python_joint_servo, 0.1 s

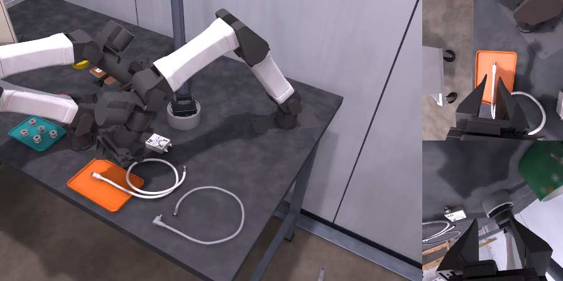R joints 117 -52 149 41 111 45, -3 -107 90, 4 71 -70, -91 32 27, 64. L joints 69 35 77 41 83 109, 195 -228 83, 4 -47 -88, -60 69 -40, 24. Camera 954 -91 844, -70 13 -70, 16 99 2
right.servo_j([2.049, -0.901, 2.609, 0.720, 1.942, 0.787])
right.gripper.move(0.064)
left.servo_j([1.205, 0.603, 1.345, 0.716, 1.444, 1.894])
left.gripper.move(0.024)

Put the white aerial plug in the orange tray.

finish()
